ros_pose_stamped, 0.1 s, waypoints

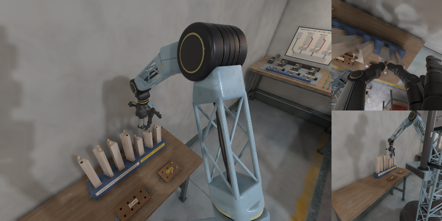R 679 221 254, -3 -4 -100, 83 -56 0, 2, tips 0 -15 176, 30 108 170, 0 10 179, -30 107 170. Base. Camera 24 192 908, 76 -10 -64, -13 -99 0
pose: {position: {x: 0.6792, y: 0.2215, z: 0.2538}, orientation: {x: 0.884, y: 0.467, z: -0.021, w: 0.010}}
gripper: {position: 0.0024}
thumb: {thumb_x: 0.0000, thumb_y: -0.0154, thumb_z: 0.1757}
index: {index_x: 0.0303, index_y: 0.1085, index_z: 0.1698}
middle: {middle_x: 0.0000, middle_y: 0.0103, middle_z: 0.1787}
ring: {ring_x: -0.0303, ring_y: 0.1072, ring_z: 0.1702}
base: {forward: 0.0000, left: 0.0000, turn_left: 0.000}

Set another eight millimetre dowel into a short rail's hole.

pose: {position: {x: 0.6796, y: 0.2216, z: 0.2536}, orientation: {x: 0.884, y: 0.468, z: -0.021, w: 0.010}}
gripper: {position: 0.0023}
thumb: {thumb_x: 0.0000, thumb_y: -0.0168, thumb_z: 0.1763}
index: {index_x: 0.0303, index_y: 0.1095, index_z: 0.1689}
middle: {middle_x: 0.0000, middle_y: 0.0107, middle_z: 0.1784}
ring: {ring_x: -0.0303, ring_y: 0.1109, ring_z: 0.1673}
base: {forward: 0.0001, left: 0.0000, turn_left: 0.000}
